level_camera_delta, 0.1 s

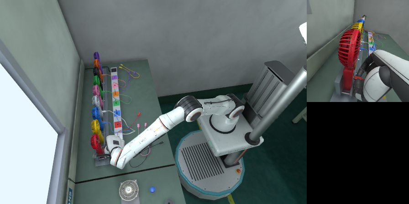R -308 1076 500, -45 89 3, -3 -5 100, 0, tips 23 54 153, 26 81 157, 9 64 89, -14 61 79, -31 59 72. Base. Camera 1137, -1 77 64, 100 1 0

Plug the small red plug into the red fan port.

R500500500500500500500t504515493i503483491m500499500r500500500l501500501 B500500500
